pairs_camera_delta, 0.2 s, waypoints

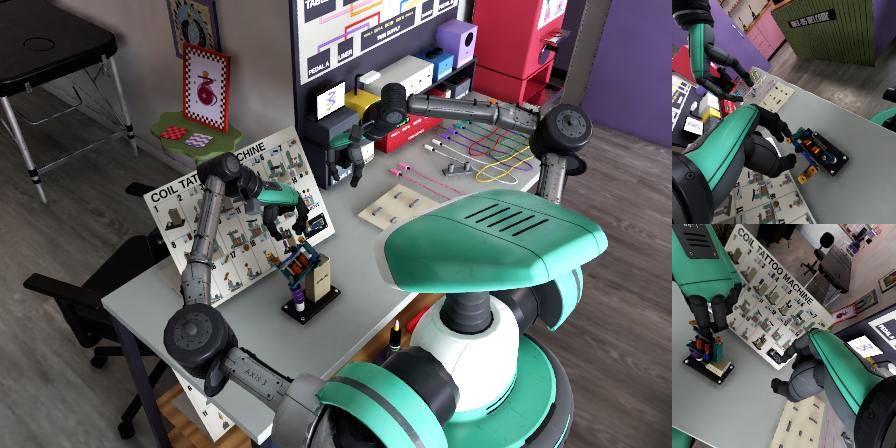R 20 -99 1308, 1 81 58, -81 -33 48, 16, tips 15 25 124, 15 69 126, 6 44 75, -10 40 66, -21 39 60. L -100 15 1253, 8 74 67, -87 37 -32, 26, tips 15 -26 124, 24 -67 126, 6 -67 125, -10 -40 66, -21 -39 59. Base. Camera 1950, 0 -76 -65

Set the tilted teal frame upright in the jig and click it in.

R: position x=-20 y=+24 z=-2 rotation rx=-4.6 ry=+2.9 rz=+1.9 thumb thumb_x=+0 thumb_y=+0 thumb_z=+0 index index_x=+0 index_y=+0 index_z=+0 middle middle_x=+0 middle_y=+0 middle_z=+0 ring ring_x=+0 ring_y=+0 ring_z=+0 little little_x=+1 little_y=+0 little_z=-1 | L: position x=-15 y=-1 z=-23 rotation rx=-0.1 ry=+0.0 rz=+0.0 grip=+1 thumb thumb_x=+0 thumb_y=+0 thumb_z=+0 index index_x=+0 index_y=+0 index_z=+0 middle middle_x=+0 middle_y=+0 middle_z=+0 ring ring_x=+0 ring_y=+0 ring_z=-1 little little_x=+0 little_y=+0 little_z=+0 | base forward=+0 left=+0 turn_left=+0.0
